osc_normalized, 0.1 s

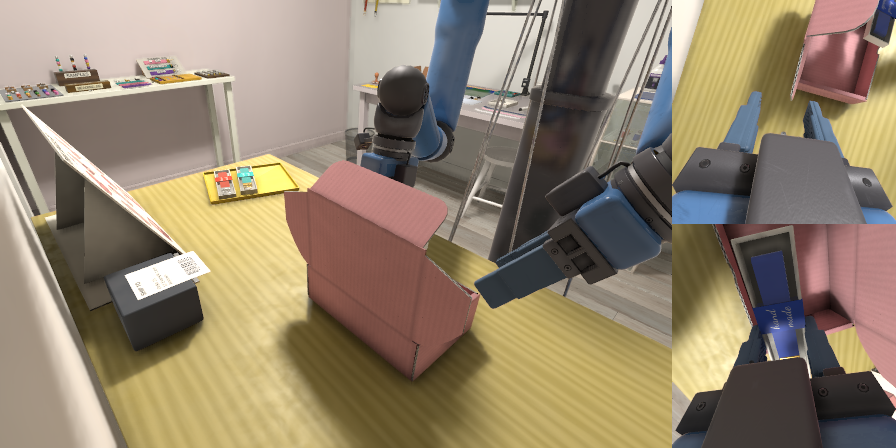R 522 -64 130, 22 6 -97, 97 -7 22, 45. L 654 196 240, 17 -58 -79, -99 -9 -14, 50. Base. Camera 972 285 467, -60 -61 -51, -72 70 2

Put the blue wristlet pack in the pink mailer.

[0.026, 0.114, -0.037, -0.010, 0.061, 0.012, 0.09, 0.000, 0.000, 0.000, 0.000, 0.000, 0.000, -0.07, 0.000, 0.000, 0.000]
